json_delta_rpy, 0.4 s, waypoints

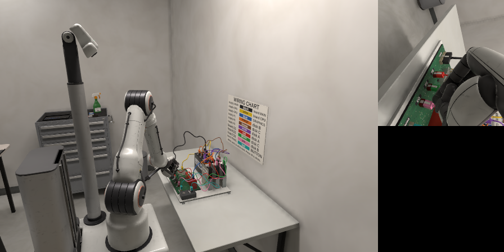R 407 508 67, 61 -2 -79, 2 100 -1, 0, tips 30 62 114, 25 65 176, 9 62 106, -14 57 94, -32 55 85. Base. Camera 17 -750 814, 34 89 -29, 93 -36 -1

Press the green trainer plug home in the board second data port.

{"arm": {"position": {"x": -10.5, "y": 16.0, "z": 14.2}, "thumb": {"thumb_x": 0.8, "thumb_y": 0.6, "thumb_z": -0.3}, "index": {"index_x": -0.5, "index_y": 2.7, "index_z": 0.7}, "middle": {"middle_x": 0.0, "middle_y": 0.0, "middle_z": -0.1}, "ring": {"ring_x": -0.1, "ring_y": 0.3, "ring_z": 0.3}, "little": {"little_x": 0.1, "little_y": 0.7, "little_z": -0.1}}, "base": {"forward": 0.0, "left": -0.2, "turn_left": 0.0}}
